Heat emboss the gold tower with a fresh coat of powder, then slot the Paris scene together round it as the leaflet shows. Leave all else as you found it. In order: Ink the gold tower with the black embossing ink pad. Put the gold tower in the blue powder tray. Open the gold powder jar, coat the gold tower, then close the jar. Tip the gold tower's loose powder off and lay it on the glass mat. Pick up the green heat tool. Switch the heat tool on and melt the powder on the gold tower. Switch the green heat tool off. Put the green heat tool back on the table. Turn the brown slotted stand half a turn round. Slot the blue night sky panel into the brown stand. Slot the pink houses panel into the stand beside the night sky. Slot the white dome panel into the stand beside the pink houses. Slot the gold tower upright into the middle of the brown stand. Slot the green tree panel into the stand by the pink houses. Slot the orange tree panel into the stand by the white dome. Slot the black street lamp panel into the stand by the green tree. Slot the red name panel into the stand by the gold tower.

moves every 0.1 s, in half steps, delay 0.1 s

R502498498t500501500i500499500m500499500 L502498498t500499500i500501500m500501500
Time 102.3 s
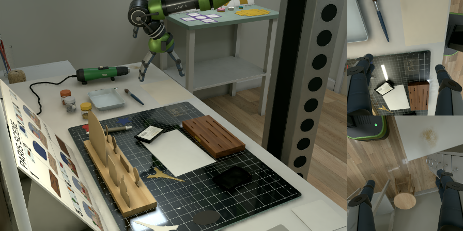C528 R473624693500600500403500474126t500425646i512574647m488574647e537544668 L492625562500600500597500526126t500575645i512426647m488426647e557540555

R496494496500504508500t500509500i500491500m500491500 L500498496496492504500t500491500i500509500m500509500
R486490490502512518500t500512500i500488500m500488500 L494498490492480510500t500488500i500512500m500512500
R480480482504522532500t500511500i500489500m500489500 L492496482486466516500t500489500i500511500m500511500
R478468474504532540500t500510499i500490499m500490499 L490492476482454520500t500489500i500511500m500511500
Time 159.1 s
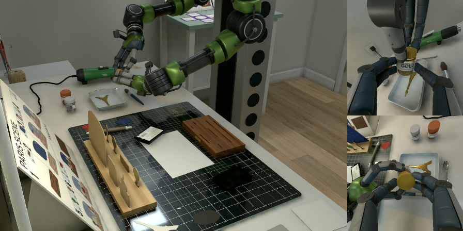C528 R454627578466578448437522574028t500478644i512522646m488522646e526574676 L452634572416508554546564562028t500524645i512479644m488478645e562580560

R502498502512472520500
R502498502510476518500
R502498502508484512500
hold
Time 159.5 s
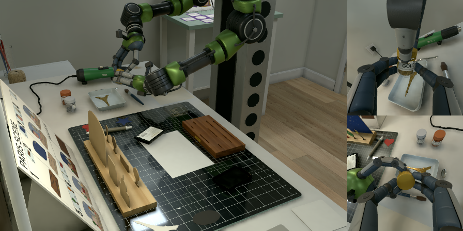C528 R454627578465577447424510564028t500478644i512522646m488522646e525575675 L452634572416508554546564562028t500525645i512480644m488478645e562580560

hold
hold
hold
hold
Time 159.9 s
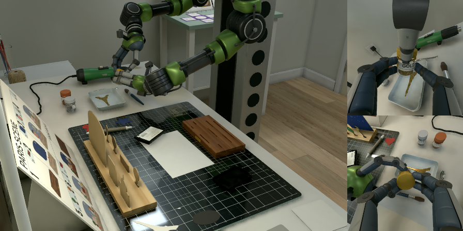C528 R454627578465578447422508562028t500478644i512522646m488522646e525575675 L452634572416508554546564562028t500525645i512480644m488478645e562580560

R500498500502492506500
R500498500506486510500
R502498502508480516500
R502498502510476518500
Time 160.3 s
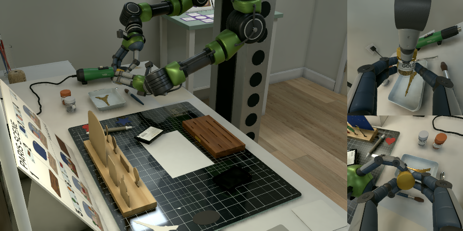C528 R454627578465577447420506560028t500477644i512522646m488522646e525575674 L452634572416508554546564562028t500525645i512480644m488478645e562580560

R502498502510474520500
R502496500510474520500
R502498500508478518500
R502498502508482514500
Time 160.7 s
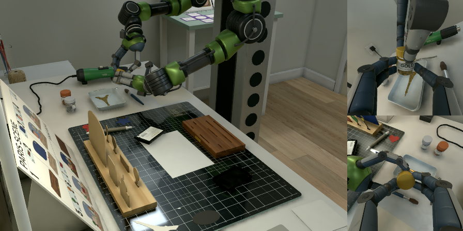C528 R454627578465576446413494548028t500477644i512522646m488522646e523575674 L452634572417509555547564561028t500524645i512479645m488477646e562580560

hold
hold
hold
hold
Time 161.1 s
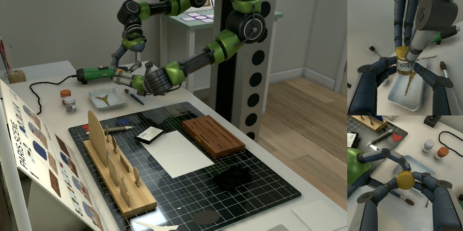C528 R454627578464576446410487541028t500477644i512522646m488522646e522576673 L452634572417509555547564561028t500523645i512478645m488477646e562580560

hold
hold
hold
hold
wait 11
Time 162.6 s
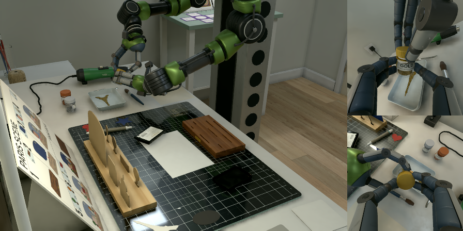C528 R455627578464576446410487541028t500477644i512522646m488522646e522576673 L452634572417509555547564561028t500523645i512478645m488477646e562580560

hold
hold
hold
R502498500504488510500
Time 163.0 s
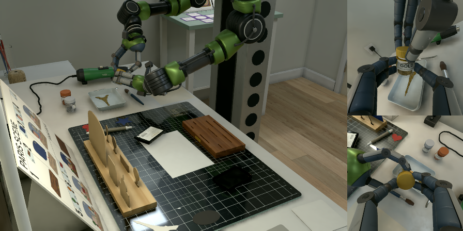C528 R455627578464576446410487541028t500477644i512522646m488522646e522576673 L452634572417509555547564561028t500523645i512478645m488477646e562580560

R502498502510476518500
R502498502516460530500
R500498502522448540500
R500498502526434548500
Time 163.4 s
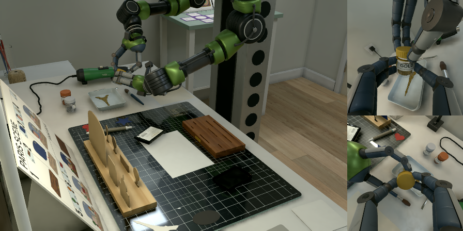C528 R455627578464575445407477530028t500477644i512522646m488522646e521576673 L452634572417509555547564561028t500523645i512478645m488477646e562580560

R500498502529426554500
R500498504531420558500
R502498504531420560500
R502498504531420562500
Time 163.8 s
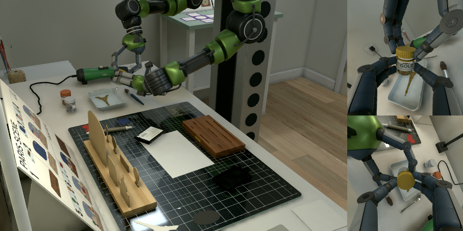C528 R454627579465573442416448485028t500477644i512522646m488522646e518577672 L452634572417509555547564561028t500523645i512478645m488477646e562580560

R500498502531420562500
R500498502533418562500
R500496502533418560500
R500496502533418560500
